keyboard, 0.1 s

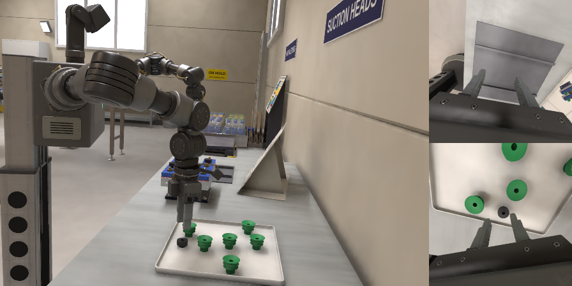R -56 384 931, 0 100 0, 40 0 -92, 40. L -87 283 1795, 0 100 0, 100 0 -9, 61. Base. Camera 450, 1 18 98, 100 -7 0

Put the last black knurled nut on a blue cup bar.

R> f1 s2
